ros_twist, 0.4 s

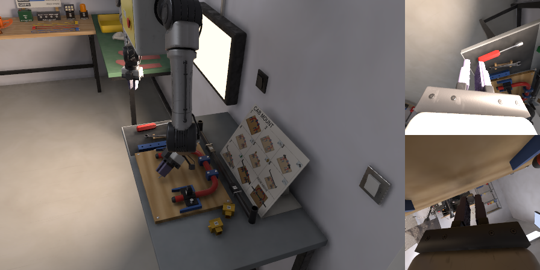R -24 -198 63, -73 -30 -62, 18 -95 25, 13. L -38 320 207, 0 0 -100, 83 -56 0, 14. Base. Camera -266 -1189 993, 31 75 -58, 94 -35 6

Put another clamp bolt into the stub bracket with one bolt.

right_twist: {linear: {x: 0.073, y: -0.103, z: 0.026}, angular: {x: -0.59, y: -1.45, z: -0.80}}
right_gripper: {position: 0.000}
left_twist: {linear: {x: 0.000, y: 0.000, z: 0.000}, angular: {x: 0.00, y: 0.00, z: 0.00}}
left_gripper: {position: 0.014}
cmd_vel: {linear: {x: 0.000, y: 0.000}, angular: {z: 0.000}}
